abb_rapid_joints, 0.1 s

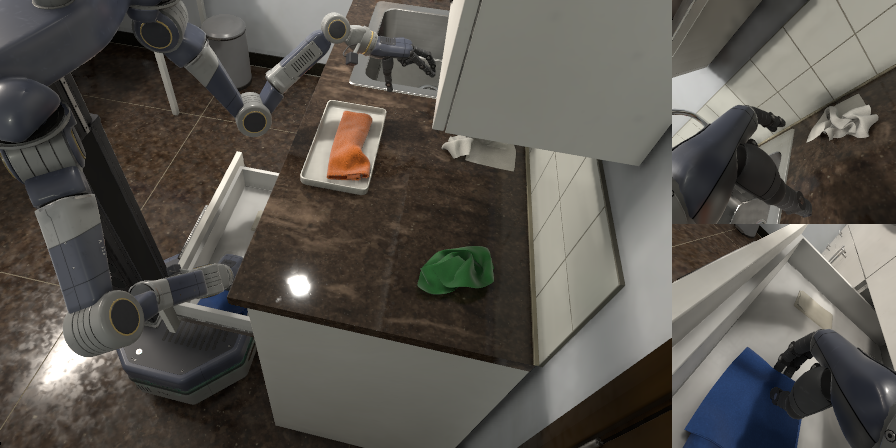R joints 48 53 -144 83 94 -12 -64, 265 -64 651, 0 3 -100, -1 100 3, 18, tips 15 30 124, 24 63 125, 6 63 125, -10 40 65, -22 40 57. L joints 16 38 18 89 14 -64 -24, 633 420 1043, 49 9 -87, -85 -16 -50, 96, tips 15 12 123, 24 -104 125, 6 -106 125, -10 -41 65, -21 -39 59. Torso joints 604. Base. Camera 658 -655 1761, -11 61 -79, 97 23 3
T_ROB_R: MoveAbsJ [48.4,52.6,-143.6,83.4,94.2,-11.9,-63.8], vmax, fine, tool0;
T_ROB_R: g_MoveTo 17.8;
T_ROB_R: Set_thumb [14.7,30.3,123.9];
T_ROB_R: Set_index [23.7,62.9,125.0];
T_ROB_R: Set_middle [6.0,63.2,125.1];
T_ROB_R: Set_ring [-9.9,40.3,65.3];
T_ROB_R: Set_little [-22.0,39.8,56.6];
T_ROB_L: MoveAbsJ [15.6,38.5,17.9,89.0,14.4,-63.6,-24.5], vmax, fine, tool0;
T_ROB_L: g_MoveTo 96.0;
T_ROB_L: Set_thumb [14.9,12.0,122.9];
T_ROB_L: Set_index [23.7,-104.1,124.9];
T_ROB_L: Set_middle [6.2,-106.3,125.3];
T_ROB_L: Set_ring [-10.0,-40.6,65.5];
T_ROB_L: Set_little [-21.1,-38.7,59.4];
Set_torso [604.4];
Set_base [0.0,0.0,0.0];

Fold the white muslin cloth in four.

T_ROB_R: MoveAbsJ [45.0,54.5,-143.8,85.2,82.0,-11.1,-47.8], vmax, fine, tool0;
T_ROB_R: g_MoveTo 26.1;
T_ROB_R: Set_thumb [14.6,25.4,124.3];
T_ROB_R: Set_index [23.7,67.6,125.1];
T_ROB_R: Set_middle [6.1,67.1,125.6];
T_ROB_R: Set_ring [-10.0,40.4,65.9];
T_ROB_R: Set_little [-21.5,40.0,58.4];
T_ROB_L: MoveAbsJ [15.6,38.6,17.9,89.0,14.3,-63.7,-24.4], vmax, fine, tool0;
T_ROB_L: Set_thumb [14.6,12.6,122.8];
T_ROB_L: Set_index [23.9,-105.8,124.1];
T_ROB_L: Set_middle [6.3,-105.8,125.2];
T_ROB_L: Set_ring [-10.0,-40.6,65.6];
T_ROB_L: Set_little [-20.8,-38.8,59.5];
Set_torso [603.5];
Set_base [-0.2,0.0,0.0];
